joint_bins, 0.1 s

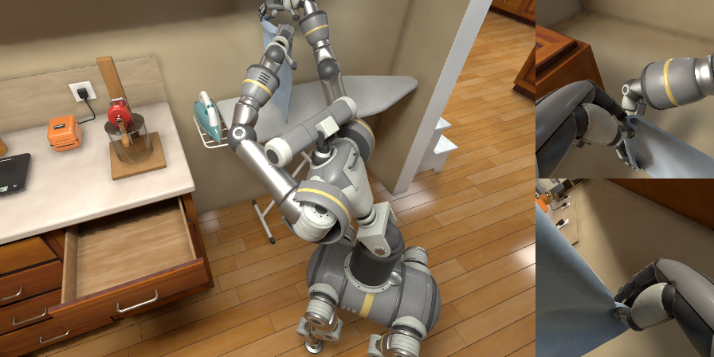R joints 160 59 -51 41 84 -78 -46, 745 -583 1270, 60 -9 -80, 76 37 53, 2, tips 11 33 104, 19 47 106, 3 48 106, -11 41 102, -23 42 92. L joints 148 -19 -59 70 65 -26 3, 566 -405 1285, 37 -81 -46, 26 57 -78, 0, tips 10 -38 104, 14 -50 105, 6 -38 52, -9 -36 47, -18 -35 42. Torso joints 77. Camera 137 764 1768, 28 -65 -71, -92 -40 0

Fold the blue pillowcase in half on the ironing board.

128 128 128 127 128 128 128 0 128 128 128 128 128 128 128 128 128 128 128 128 128 128 128 128 128 128 128 128 128 128 0 127 133 133 127 123 133 128 128 127 128 128 128 128 128 128 128
